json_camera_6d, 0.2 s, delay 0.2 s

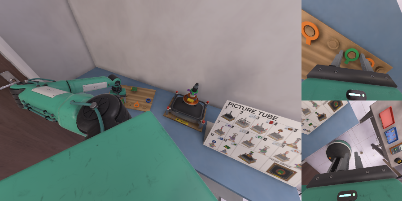R 495 297 138, 1 68 73, 65 55 -52, 18. L -244 10 830, 1 68 73, -99 13 -10, 55. Base. Head 59 47. Camera 643, 0 -68 -73
{"right": {"position": [0.495, 0.297, 0.138], "rotation": [0.756, -0.483, 0.441, 0.654, 0.550, -0.520], "gripper": 0.018}, "left": {"position": [-0.244, 0.010, 0.830], "rotation": [0.164, 0.719, -0.676, -0.986, 0.127, -0.104], "gripper": 0.055}, "base": [0.000, 0.000, 0.000], "head": [1.030, 0.819]}

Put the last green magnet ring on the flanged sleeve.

{"right": {"position": [0.495, 0.297, 0.138], "rotation": [0.756, -0.483, 0.441, 0.654, 0.549, -0.520], "gripper": 0.018}, "left": {"position": [-0.245, 0.009, 0.831], "rotation": [0.163, 0.718, -0.677, -0.987, 0.126, -0.105], "gripper": 0.004}, "base": [0.000, 0.000, 0.000], "head": [1.027, 0.819]}
